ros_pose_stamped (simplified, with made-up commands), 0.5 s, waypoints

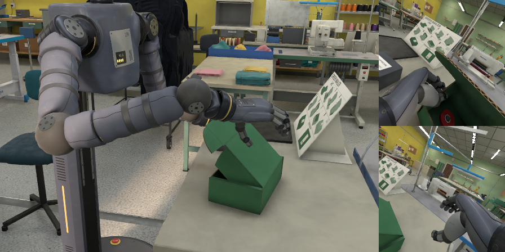R 637 -233 279, 27 45 -85, 77 43 47, 62, tips 15 8 124, 21 85 126, 4 86 125, -13 86 121, -28 88 109. L 530 110 128, 82 -36 -44, -40 -92 0, 0, tips 15 -39 124, 21 -53 125, 4 -52 124, -13 -49 122, -27 -50 109. Base. Camera 769 -1064 591, -34 88 -34, 93 37 2
right_pose: {position: {x: 0.6374, y: -0.2334, z: 0.2787}, orientation: {x: 0.460, y: 0.845, z: 0.274, w: 0.010}}
right_gripper: {position: 0.0622}
right_thumb: {thumb_x: 0.0150, thumb_y: 0.0082, thumb_z: 0.1241}
right_index: {index_x: 0.0209, index_y: 0.0852, index_z: 0.1257}
right_middle: {middle_x: 0.0039, middle_y: 0.0856, middle_z: 0.1252}
right_ring: {ring_x: -0.0126, ring_y: 0.0858, ring_z: 0.1213}
right_little: {little_x: -0.0277, little_y: 0.0878, little_z: 0.1090}
left_pose: {position: {x: 0.5303, y: 0.1096, z: 0.1283}, orientation: {x: 0.831, y: -0.172, z: 0.518, w: 0.108}}
left_gripper: {position: 0.0000}
left_thumb: {thumb_x: 0.0155, thumb_y: -0.0385, thumb_z: 0.1245}
left_index: {index_x: 0.0211, index_y: -0.0530, index_z: 0.1253}
left_middle: {middle_x: 0.0044, middle_y: -0.0523, middle_z: 0.1244}
left_ring: {ring_x: -0.0126, ring_y: -0.0487, ring_z: 0.1218}
left_little: {little_x: -0.0271, little_y: -0.0501, little_z: 0.1087}
base: {forward: 0.0000, left: 0.0000, turn_left: 0.000}

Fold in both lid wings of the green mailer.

right_pose: {position: {x: 0.6211, y: -0.2206, z: 0.2813}, orientation: {x: 0.289, y: 0.905, z: 0.310, w: 0.038}}
right_gripper: {position: 0.0623}
right_thumb: {thumb_x: 0.0152, thumb_y: 0.0084, thumb_z: 0.1241}
right_index: {index_x: 0.0210, index_y: 0.0858, index_z: 0.1248}
right_middle: {middle_x: 0.0040, middle_y: 0.0863, middle_z: 0.1248}
right_ring: {ring_x: -0.0126, ring_y: 0.0860, ring_z: 0.1213}
right_little: {little_x: -0.0273, little_y: 0.0874, little_z: 0.1089}
left_pose: {position: {x: 0.5311, y: 0.1093, z: 0.1268}, orientation: {x: 0.831, y: -0.172, z: 0.517, w: 0.110}}
left_thumb: {thumb_x: 0.0174, thumb_y: -0.0536, thumb_z: 0.1194}
left_index: {index_x: 0.0198, index_y: -0.0393, index_z: 0.1195}
left_middle: {middle_x: 0.0044, middle_y: -0.0513, middle_z: 0.1244}
left_ring: {ring_x: -0.0122, ring_y: -0.0467, ring_z: 0.1210}
left_little: {little_x: -0.0270, little_y: -0.0500, little_z: 0.1086}
base: {forward: 0.0000, left: 0.0000, turn_left: -0.001}
